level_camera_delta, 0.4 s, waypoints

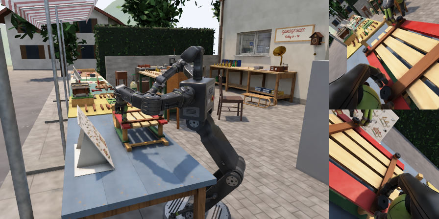R -121 414 1680, -1 100 1, -93 0 -37, 39, tips 15 20 124, 23 73 125, 6 74 125, -10 40 66, -21 39 59. L -253 412 1360, 1 100 1, 22 1 -98, 40, tips 15 -19 124, 23 -74 125, 6 -74 125, -10 -40 66, -21 -39 60. Base. Camera 592, 0 25 97, 100 0 0

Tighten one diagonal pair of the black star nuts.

R499499500500439500501t500500500i500500500m500500500r500500500l500500501 L500500501500450500499t500501500i500500500m500500500r500500499l500500500 B500500500
